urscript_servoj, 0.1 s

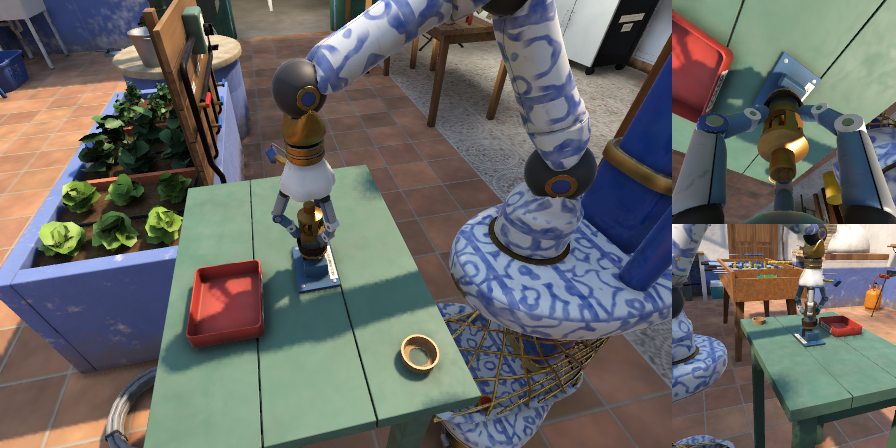R joints 35 25 40 97 -17 64 -172, 517 -32 925, 1 0 -100, -100 -4 -1, 37, tips 0 -27 145, 23 13 146, -23 13 146. Torso joints 429. Base. Camera 572 439 1359, -16 -73 -67, -97 23 -2
servoj([0.6038, 0.4323, 0.6937, 1.6870, -0.2966, 1.1243, -3.0072])
rq_move(189)
set_thumb([0.000, -0.027, 0.145])
set_index([0.023, 0.013, 0.146])
set_middle([-0.023, 0.013, 0.146])
set_torso([0.429])
set_base([0.000, 0.000, 0.0000])

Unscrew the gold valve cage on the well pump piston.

servoj([0.6039, 0.4289, 0.6934, 1.6830, -0.2927, 1.1298, -3.0085])
rq_move(213)
set_thumb([0.000, -0.026, 0.145])
set_index([0.021, 0.012, 0.146])
set_middle([-0.021, 0.012, 0.146])
set_base([0.000, 0.000, -0.0001])
